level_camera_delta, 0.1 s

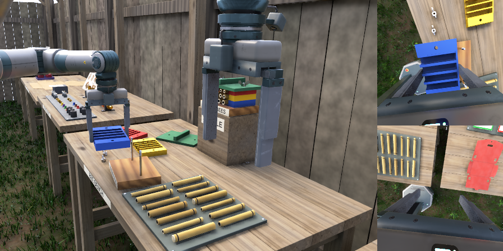R 77 174 503, 0 100 0, 51 0 -86, 128. L -270 354 1076, 0 100 1, 93 0 36, 110. Base. Camera 495, 1 28 96, 100 -2 0

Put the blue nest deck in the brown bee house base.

R500500500500500500500 L507500483499501500488 B500500500
